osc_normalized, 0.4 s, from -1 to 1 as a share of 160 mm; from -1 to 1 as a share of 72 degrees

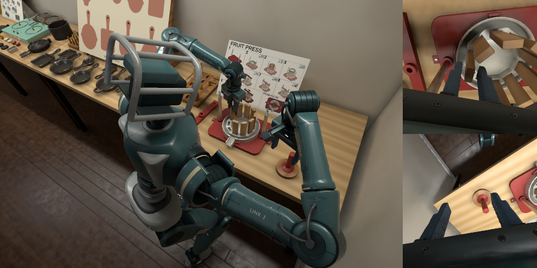R 288 -299 293, 1 1 -100, 0 100 1, 69. L 422 85 120, 1 1 -100, 3 -100 0, 26. Base. Camera -122 -503 896, 33 55 -77, 80 -59 -8

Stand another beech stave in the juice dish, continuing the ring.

[0.000, 0.000, 0.000, 0.000, 0.000, 0.000, -0.25, 0.045, 0.249, 0.197, 0.000, 0.000, 0.023, 0.53, 0.000, 0.000, 0.000]
